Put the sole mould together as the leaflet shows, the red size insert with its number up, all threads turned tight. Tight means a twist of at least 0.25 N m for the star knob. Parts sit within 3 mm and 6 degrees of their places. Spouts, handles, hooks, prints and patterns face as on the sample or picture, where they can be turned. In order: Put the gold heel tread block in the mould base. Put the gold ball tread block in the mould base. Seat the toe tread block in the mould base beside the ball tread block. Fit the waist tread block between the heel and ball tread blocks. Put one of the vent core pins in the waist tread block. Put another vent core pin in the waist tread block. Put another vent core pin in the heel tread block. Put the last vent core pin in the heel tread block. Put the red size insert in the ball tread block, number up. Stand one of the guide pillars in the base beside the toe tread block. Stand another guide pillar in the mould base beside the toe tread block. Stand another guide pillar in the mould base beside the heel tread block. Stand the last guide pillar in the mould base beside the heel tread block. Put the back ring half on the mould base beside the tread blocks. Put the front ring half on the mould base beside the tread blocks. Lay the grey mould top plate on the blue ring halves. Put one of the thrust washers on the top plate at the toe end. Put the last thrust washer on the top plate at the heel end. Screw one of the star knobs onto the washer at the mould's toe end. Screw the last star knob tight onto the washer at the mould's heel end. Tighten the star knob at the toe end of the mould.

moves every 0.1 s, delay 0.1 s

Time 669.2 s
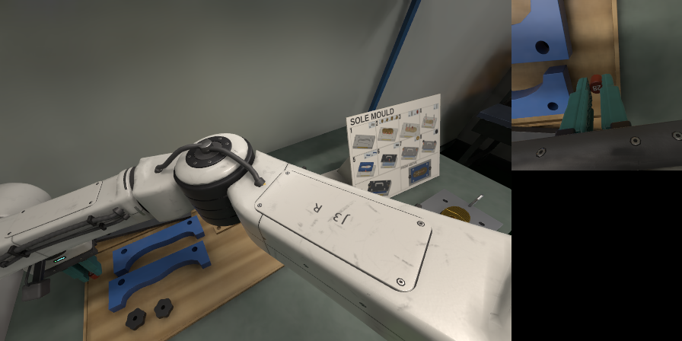C542 R409623296500600500417500445015e493545296 E465542

R553480509e551484541
R562488511e557488539
R564495511499501499500e559492533
R564499511
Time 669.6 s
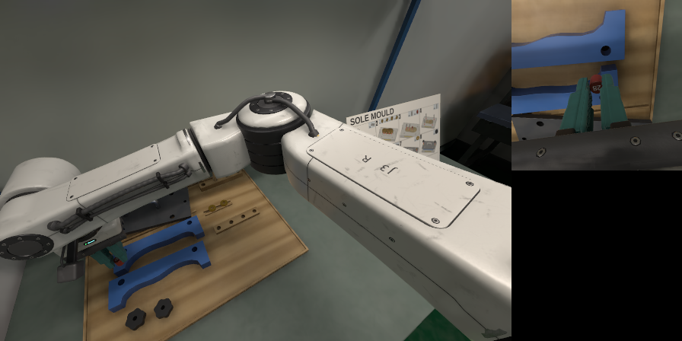C542 R429613299499600501416500445015e513538313 E465542

R565500511
R565502510e562495518
R565502511500501499500
R564502511
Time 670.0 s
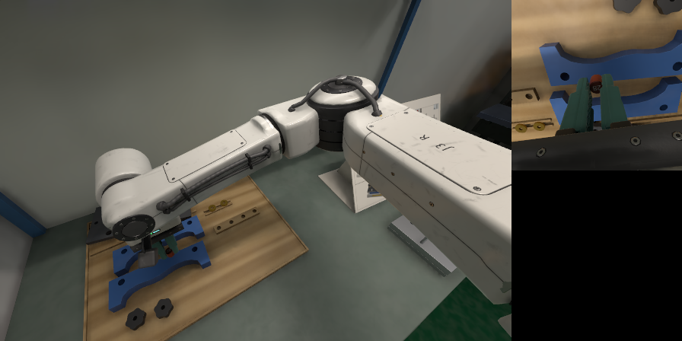C542 R456613304499600500416500446015e539536323 E465542

R564501511499501500500e564494504
R564501510
R564501510500501499500
R564502511e563492489
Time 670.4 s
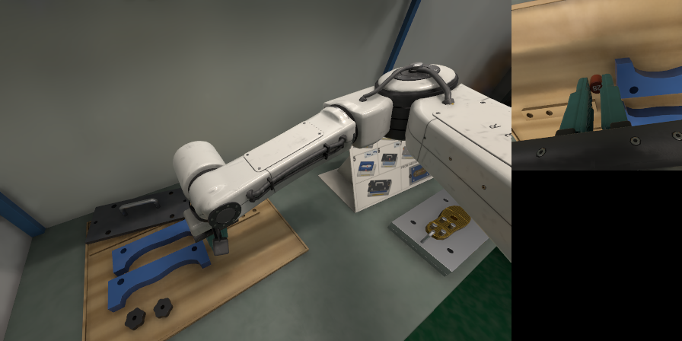C542 R484613309499600500415499447015e566534325 E465542

R564501511e563490485
R563501511e563492480
R563501511500501500500e562491474
R563501511e557487470
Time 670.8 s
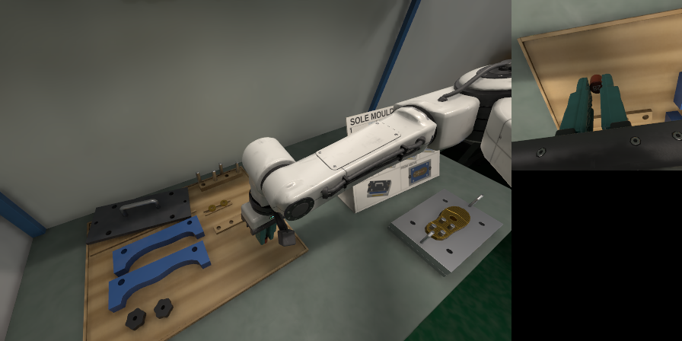C542 R511615313500600500415500448015e594531318 E465542

R564501510
R563501510
R564501510500501499500
R563500511e541483459
